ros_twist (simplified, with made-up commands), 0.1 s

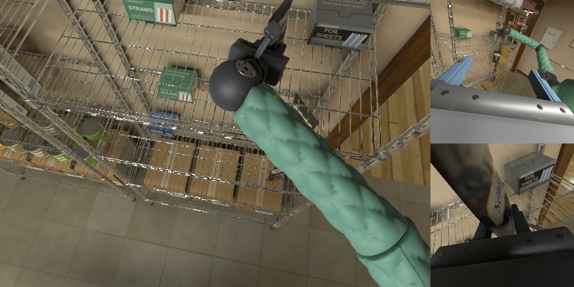R 533 -897 908, 40 -83 -40, -90 -43 1, 35. L 554 94 1043, -8 -99 -7, -100 8 2, 110. Camera 235 -543 1382, 34 -22 -92, -57 -82 -2

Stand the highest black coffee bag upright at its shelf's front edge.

right_twist: {linear: {x: -0.008, y: -0.005, z: 0.087}, angular: {x: -0.05, y: -0.07, z: 0.00}}
right_gripper: {position: 0.026}
left_twist: {linear: {x: 0.003, y: -0.004, z: -0.001}, angular: {x: 0.00, y: 0.00, z: 0.00}}
left_gripper: {position: 0.110}
